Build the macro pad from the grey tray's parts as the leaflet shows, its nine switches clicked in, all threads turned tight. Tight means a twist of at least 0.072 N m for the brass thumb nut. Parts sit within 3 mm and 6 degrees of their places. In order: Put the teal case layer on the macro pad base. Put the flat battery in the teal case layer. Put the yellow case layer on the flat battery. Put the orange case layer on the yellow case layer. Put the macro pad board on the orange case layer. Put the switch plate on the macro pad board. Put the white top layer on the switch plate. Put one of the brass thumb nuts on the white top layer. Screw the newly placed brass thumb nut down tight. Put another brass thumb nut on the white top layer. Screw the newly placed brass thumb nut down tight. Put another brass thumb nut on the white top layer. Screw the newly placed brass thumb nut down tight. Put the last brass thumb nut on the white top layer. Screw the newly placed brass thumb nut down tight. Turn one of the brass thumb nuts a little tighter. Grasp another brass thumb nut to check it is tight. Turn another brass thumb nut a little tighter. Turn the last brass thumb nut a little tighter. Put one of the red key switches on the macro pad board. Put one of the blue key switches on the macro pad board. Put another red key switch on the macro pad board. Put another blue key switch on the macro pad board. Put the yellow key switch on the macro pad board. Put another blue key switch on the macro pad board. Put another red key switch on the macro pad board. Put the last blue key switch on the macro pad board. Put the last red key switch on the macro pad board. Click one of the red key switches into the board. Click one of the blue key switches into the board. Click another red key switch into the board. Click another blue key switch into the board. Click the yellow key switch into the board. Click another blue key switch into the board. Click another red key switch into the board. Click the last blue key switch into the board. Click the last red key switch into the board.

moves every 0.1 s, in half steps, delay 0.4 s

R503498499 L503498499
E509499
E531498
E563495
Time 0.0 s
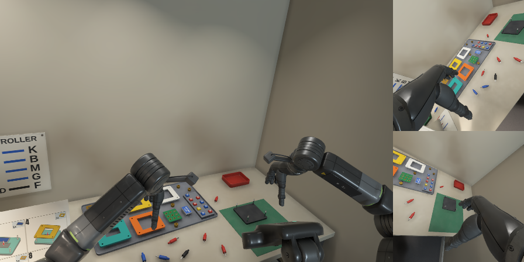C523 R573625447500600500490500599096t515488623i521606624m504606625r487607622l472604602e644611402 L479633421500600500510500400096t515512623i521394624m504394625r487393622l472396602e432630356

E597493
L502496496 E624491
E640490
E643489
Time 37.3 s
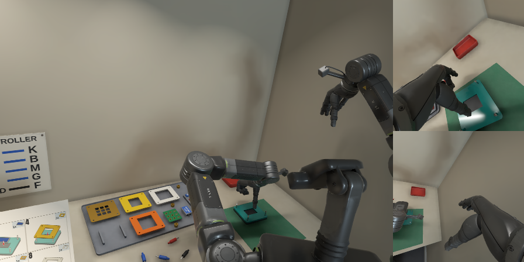C523 R620571488500600500515500599096t515488623i521606624m504606625r487607622l472604602e652576418 L571679510500600500542500409068t515509624i516397624m506455583r490460566l478461560e508617458

L483492495500512500500t500490501i500517499
L461488490500524500500t500488501i500516495
L432488483500542500500t500488499i500513487e400496463
L408490480501558498500t500490495i501512485e369506443
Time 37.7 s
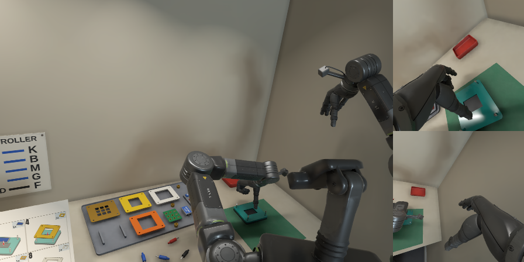C523 R620571488500600500515500599096t515488623i521606624m504606625r487607622l472604602e652576418 L571679509500600500542500409072t515512623i515395624m506457575r490460566l478461560e508617458

L394492478501568498500t500488487i501510489e358516425
L388496476500572500500t500489484i500503495
L386498475500574500500t500490487i500502499
L390498477500572500500t499500501i500503500
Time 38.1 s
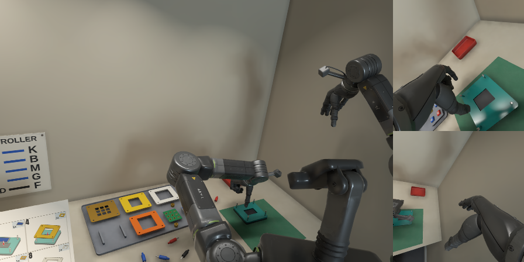C523 R621571488500600500515500599096t515488623i521606624m504606625r487607622l472604602e652576418 L561677508500600500522500402046t516498624i516418615m506457575r490460566l478461560e497617454

L396498478500570500500t499499504i501506499m500500498r500500498l501499498
L398498479500568500500t500497498i500501500m500500499r501500500l501500500
L400502479500568500500t501497494i500498500r500500501
L403508481502566501500t501499495m500500501r500500501
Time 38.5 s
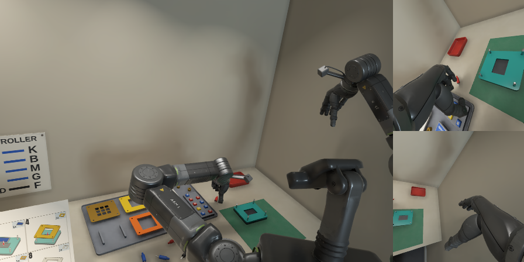C523 R620571488500600500515500599096t515488623i521606624m504606625r487607622l472604602e652576418 L539677503500600500473500404028t516484608i516425608m506457575r490460566l478461560e470621437

L417522483502558501500t501499498
L431534485502548501500
L455534488499532502500
L475526492499520502500
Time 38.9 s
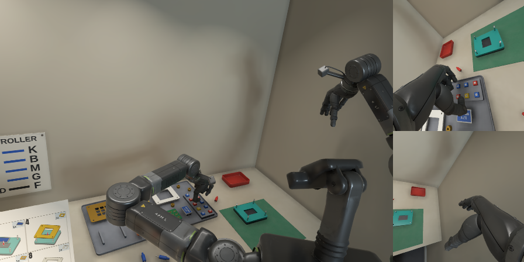C523 R620571488500600500515500599096t515488623i521606624m504606625r487607622l472604602e652576418 L518677499501600499433500426026t516482607i517426607m506457573r490460566l479461560e456629421

L491512495
hold
hold
hold
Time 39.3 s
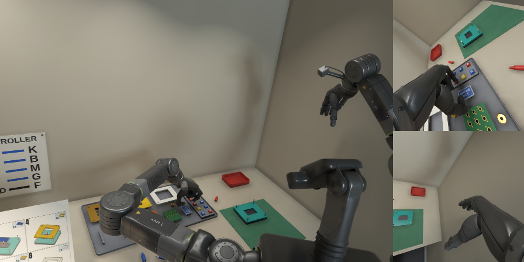C523 R620571488500600500515500599096t515488623i521606624m504606625r487607622l472604602e652576418 L506683497500600500415500448025t517481606i517425607m506456574r490460566l479461560e453633416

hold
L503498499
hold
L503498497
L503498497
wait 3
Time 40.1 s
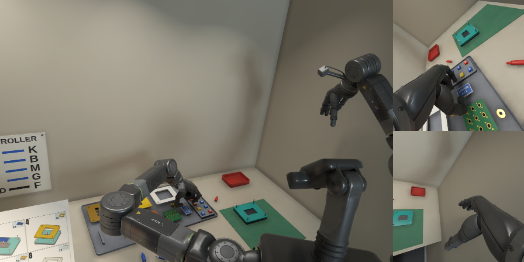C523 R620571488500600500515500599096t515488623i521606624m504606625r487607622l472604602e652576418 L505685497500600500413500450025t517481606i517425607m506456574r490460566l479461560e453633416

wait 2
L501506498
L501516498
L501524498e500498500
L501526498
L501520498
L501516498
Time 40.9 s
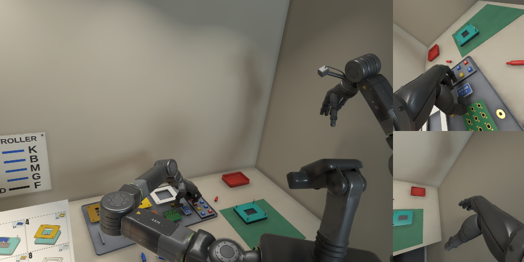C523 R620571488500600500515500599096t515488623i521606624m504606625r487607622l472604602e652576418 L505685497500600500413500450025t517481606i517425607m506456574r490460566l479461560e453633416

hold
hold
hold
Lt500498500i500503500
